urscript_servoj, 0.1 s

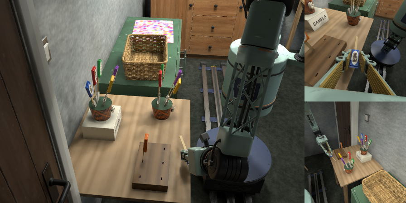R joints -6 61 90 -27 73 -12, 691 -75 854, -56 -49 -66, -62 78 -6, 31. Torso joints 162. Base. Camera 1433 158 1687, -70 -38 -61, -48 88 1
servoj([-0.1080, 1.0600, 1.5769, -0.4672, 1.2808, -0.2164])
rq_move(211)
set_torso([0.162])
set_base([0.000, 0.000, 0.0000])

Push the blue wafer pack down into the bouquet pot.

servoj([-0.0891, 0.9926, 1.6570, -0.4853, 1.2154, -0.0608])
rq_move(212)
set_base([0.000, 0.000, 0.0002])
